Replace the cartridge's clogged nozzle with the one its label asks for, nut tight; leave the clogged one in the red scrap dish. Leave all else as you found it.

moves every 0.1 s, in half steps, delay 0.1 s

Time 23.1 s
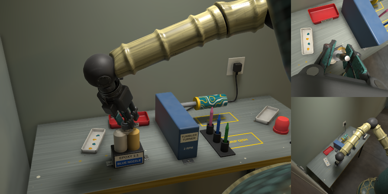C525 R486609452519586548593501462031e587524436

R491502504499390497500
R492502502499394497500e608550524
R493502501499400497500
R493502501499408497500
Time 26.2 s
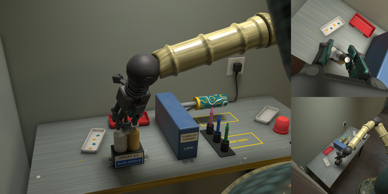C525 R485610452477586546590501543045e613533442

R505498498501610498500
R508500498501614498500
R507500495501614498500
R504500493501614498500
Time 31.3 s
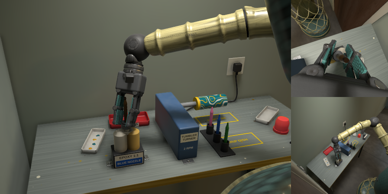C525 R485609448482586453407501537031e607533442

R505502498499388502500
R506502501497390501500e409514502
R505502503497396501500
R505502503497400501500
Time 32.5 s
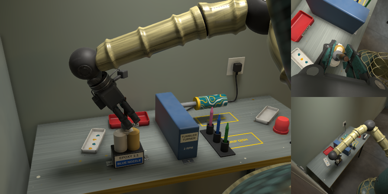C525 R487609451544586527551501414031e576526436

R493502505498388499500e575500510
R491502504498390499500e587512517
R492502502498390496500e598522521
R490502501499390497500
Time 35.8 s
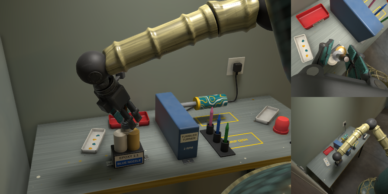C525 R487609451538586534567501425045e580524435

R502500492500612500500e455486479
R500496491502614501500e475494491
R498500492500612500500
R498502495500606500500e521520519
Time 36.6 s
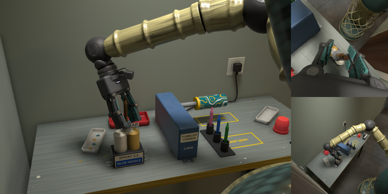C525 R486609448533586460422500437045e577525435

R494500499501612503500
R494498499501612503500e595470487
R493498501501612503500e602476486
R494500503502614501500e601474479
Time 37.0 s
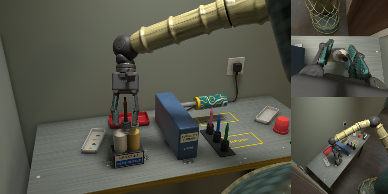C525 R485609447498586449400500504045e593520434

R495500504502614501500e585458463
R495498504501610503500e557438445
R496496502502606501500e522418425
R498498503502592501500e496420422
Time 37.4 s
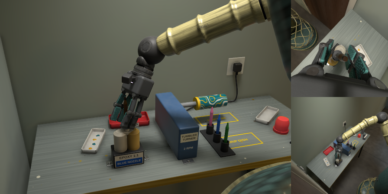C525 R483609449457586471445501584045e610511426

R499498502503570502500e485436434
R499500502503544499500e483460456
R500500500503520499500
hold
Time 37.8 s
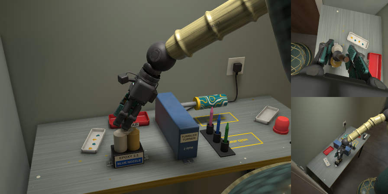C525 R483609450449586497496500600045e608498413

hold
R500498500500498500500
hold
hold
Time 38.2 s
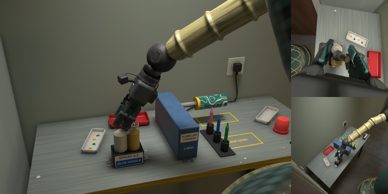C525 R483609449449586499498500600045e608497412

R498500499500500500460
R498500499500500500460
R500500500500500500460
hold
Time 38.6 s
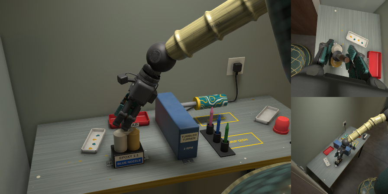C525 R483609449449586499497500600045e608497412

hold
R498498499500500500467
hold
hold
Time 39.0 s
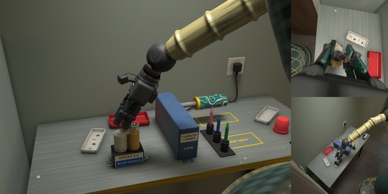C525 R483609449449586499497500600031e608497412

R498500499500492500500
R498500496500478500500e534544545
R498500495500458500500
R500500496499440502500
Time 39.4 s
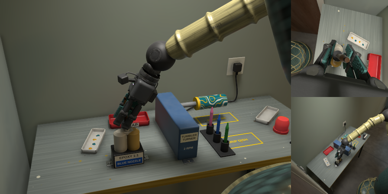C525 R483609449450586493486500599031e611501416

R499500493499424502500
R499500493499408502500
R502500492499396502500
R504502493499392502500
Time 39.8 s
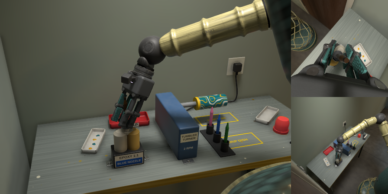C525 R484609448463586466433500574031e616521434

R503502495497390501500
R505502496497388501500
R505502498496388502500
R507502499497390501500
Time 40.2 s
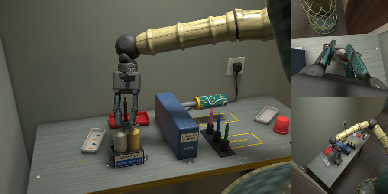C525 R485608447500586449400501502031e601536444

R506502501497392501500e413510499
R505502503497396501500
R504502505497400501500
R504502505497396501500
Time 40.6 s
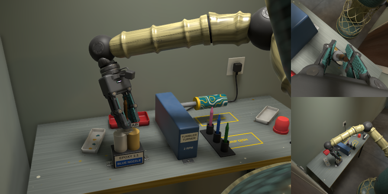C525 R487608448532586460421501438031e584539444

R503502506498392499500
R501502507498390499500
R499502506498394499500e486454472
R498500508498394499500e489408446
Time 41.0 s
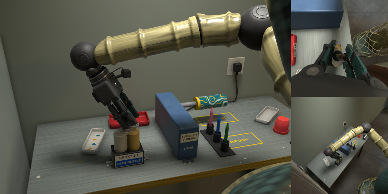C525 R488608450551586499498501400031e576538443

R496500507498390499500e511422456
R495502509498388499500e539464483
R493502508498390499500e561490502
R493500505498390499500e575502513
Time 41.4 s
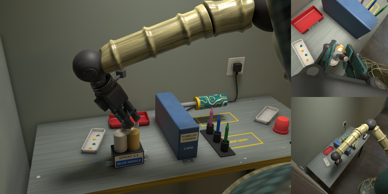C525 R487608451536586537571501429031e579524435

R491500504498388499500e591512517
R492500502499390497500e601524520
R491498500499392497500
R491498500499396497500
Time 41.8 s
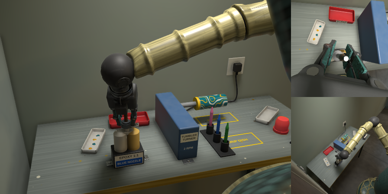C525 R486608452497586552600501504031e598527439

R492496498499402497500
R493496496499410497500e587552517
R493496496501422498500e570552514
R496494495501438498500e550542510
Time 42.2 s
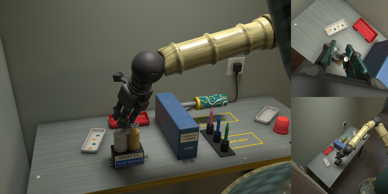C525 R484608451465586538574501567031e620537443

R498494496501454498500
R497498498500472500500
hold
R500502500500498500500
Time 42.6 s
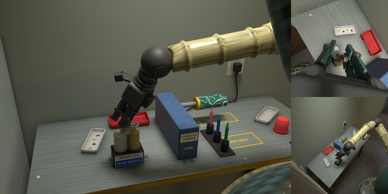C525 R484607451456586527552500586031e628544444

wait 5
R501500498
hold
hold
R498494499
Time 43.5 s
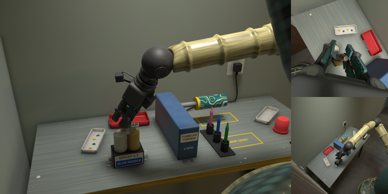C525 R484608451456586527551500586031e628544444

R497486501
R497468501
R498450499
R498434499
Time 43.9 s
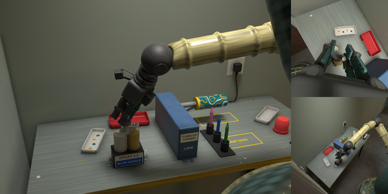C525 R484604451456586526551500586031e628543444

R500428500
R500428500
R500430500
R498440499
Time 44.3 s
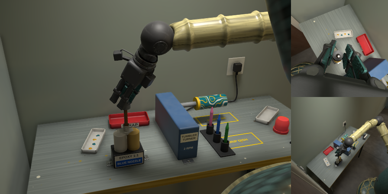C525 R484590451456586526551500586031e629537441

R497452498
R490472497500502500500
R482490492500506500500
R457502483500512500500
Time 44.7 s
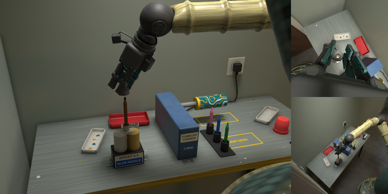C525 R483579451456586527551500586031e628533439

R432506470500520500500e419470500
R412520461501526498500
R403540456500528500500
R405566457502528501500
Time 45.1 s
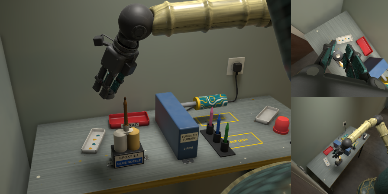C525 R473580446459586531560500580031e612527438

R414588461502524501500
R436604471502518501500
R460612482499512502500
R483614490499506502500
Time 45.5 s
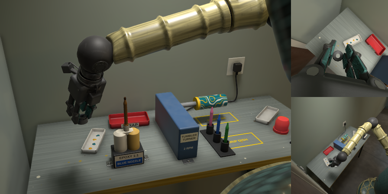C525 R453596438466586539575499567031e586525437

R496614495e470550524
R501614498
R502606501
R503588499
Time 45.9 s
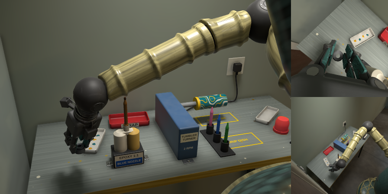C525 R449623436468586540577500563031e578534441

R501566498
R499542497
R500520500
hold
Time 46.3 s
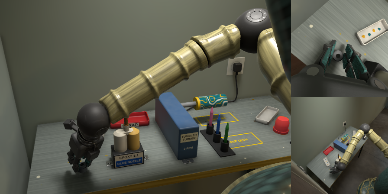C525 R449639436467586540577500563031e573541443

hold
R500500500
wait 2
R501504498
R501508498
